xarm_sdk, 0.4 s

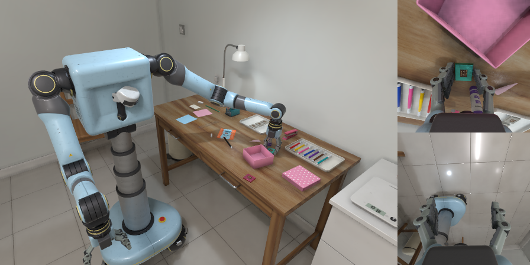R 507 -241 20, -5 0 -100, 0 -100 0, 104. L 407 659 9, 0 0 -100, -94 -35 0, 43. Camera 1073 -269 755, -71 49 -50, 57 82 -1
right.set_servo_cartesian([507.3, -241.4, 20.1, 179.9, 3.0, 0.0])
right.set_gripper_position(850)
left.set_servo_cartesian([407.4, 659.0, 9.2, 179.8, 0.2, -69.3])
left.set_gripper_position(351)

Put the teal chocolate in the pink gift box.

left.set_servo_cartesian([407.9, 658.5, 15.9, 179.9, 0.2, -69.3])
left.set_gripper_position(288)
